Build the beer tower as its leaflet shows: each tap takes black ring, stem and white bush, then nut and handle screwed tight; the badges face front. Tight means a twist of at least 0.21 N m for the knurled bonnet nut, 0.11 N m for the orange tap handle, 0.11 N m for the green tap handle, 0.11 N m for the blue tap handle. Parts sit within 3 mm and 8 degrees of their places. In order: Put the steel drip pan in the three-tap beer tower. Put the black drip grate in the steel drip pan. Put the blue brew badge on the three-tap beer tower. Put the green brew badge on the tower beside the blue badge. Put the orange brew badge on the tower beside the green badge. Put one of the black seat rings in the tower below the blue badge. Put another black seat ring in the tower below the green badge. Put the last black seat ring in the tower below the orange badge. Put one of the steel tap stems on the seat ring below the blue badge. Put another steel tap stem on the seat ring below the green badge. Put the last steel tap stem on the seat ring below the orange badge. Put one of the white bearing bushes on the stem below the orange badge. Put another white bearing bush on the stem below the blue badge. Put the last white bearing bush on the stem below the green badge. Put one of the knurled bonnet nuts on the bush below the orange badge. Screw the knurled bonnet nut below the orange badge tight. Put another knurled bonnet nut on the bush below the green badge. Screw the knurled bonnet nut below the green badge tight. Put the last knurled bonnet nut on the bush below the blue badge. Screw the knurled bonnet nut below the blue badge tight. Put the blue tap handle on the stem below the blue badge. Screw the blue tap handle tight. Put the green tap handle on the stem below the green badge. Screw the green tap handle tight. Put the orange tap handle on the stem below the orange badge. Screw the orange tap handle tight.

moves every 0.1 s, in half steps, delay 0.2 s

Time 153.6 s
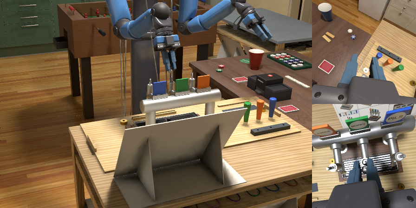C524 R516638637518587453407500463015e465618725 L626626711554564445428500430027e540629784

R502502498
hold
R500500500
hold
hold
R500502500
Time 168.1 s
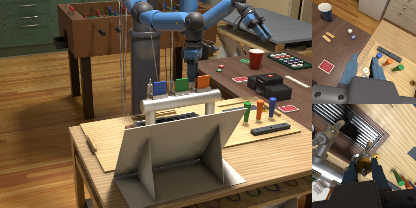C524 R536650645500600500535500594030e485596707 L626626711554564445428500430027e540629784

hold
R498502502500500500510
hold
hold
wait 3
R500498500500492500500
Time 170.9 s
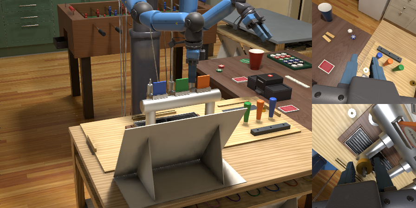C524 R536650645500600500515500401040e485596707 L626626711554564445428500430027e540629784

R498500502500394500500
R498500500500394500500
R500500500498394500500
R500500500498394500500
R500500500500396500500
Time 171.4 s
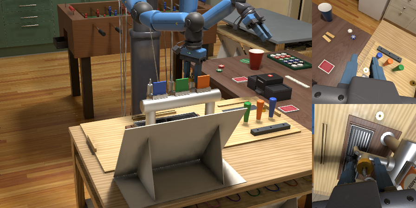C524 R536650645500600500587500451040e485597707 L626626711554564445428500430027e540629784

R500498500500402500500
R500498500500438500500
hold
hold
hold
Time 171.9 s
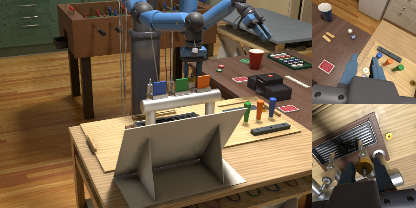C524 R536650645500600500599500517040e485597707 L626626711554564445428500430027e540629784

R500500500500500500460
hold
hold
hold
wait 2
R498498502500524500500
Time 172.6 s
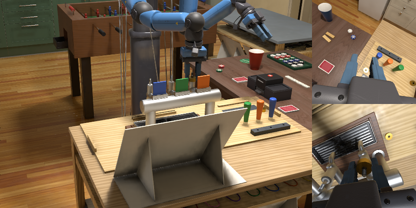C524 R536650645500600500599500517031e485596707 L626626711554564445428500430027e540629784

R498498502500566500500
R500500502500596500500
R500500502500606500500
R498500500500606500500
R498498500500604500500
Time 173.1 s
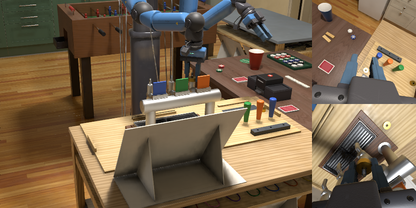C524 R536651645500600500589500455031e485596707 L626626711554564445428500430027e540629784

R498498500500606500500
R500498502500606500500
R498498502500590500500
R498498502500560500500
R498498502500540500500
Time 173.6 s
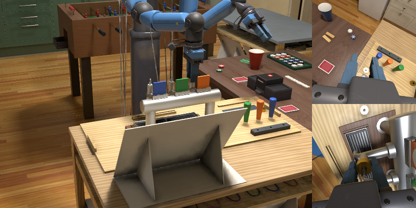C524 R536651645500600500514500401031e485596707 L626626711554564445428500430027e540629784

R498498502500536500500
R498498500500536500500
R498498500500534500500
R498498500500550500500
R498498502500580500500
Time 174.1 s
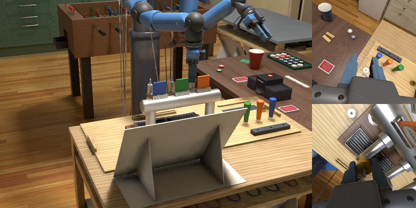C524 R536651645500600500473500404031e485596707 L626626711554564445428500430027e540629784

R498498502500582500500
R498498502500560500500
R498498502500542500500
R498498502500536500500
R498498502500534500500
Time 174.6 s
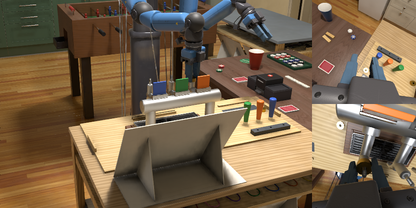C524 R536651645500600500426500432031e485597707 L626626711553564445428500430027e540629784

R498498502500534500500
R498498502500550500500
R498498502500580500500
R498498502500598500500
R498498502500604500500
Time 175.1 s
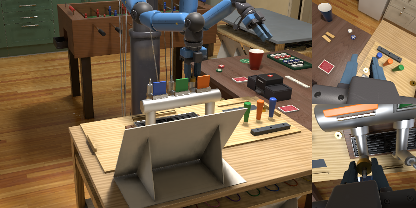C524 R536651645500600500403500475031e485597707 L626626711553564445428500430027e540629784

R498498502500606500500
R498498502500606500500
R498498502500606500500
R498500502500606500500
R498500502500606500500
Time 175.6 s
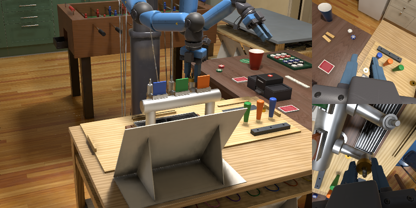C524 R536651645500600500427500568031e485597707 L626626711553564445428500430027e540629784

R498500502500606500500
R498500502500604500500
R498498502500604500500
R498498502500582500500
R498498502500540500500
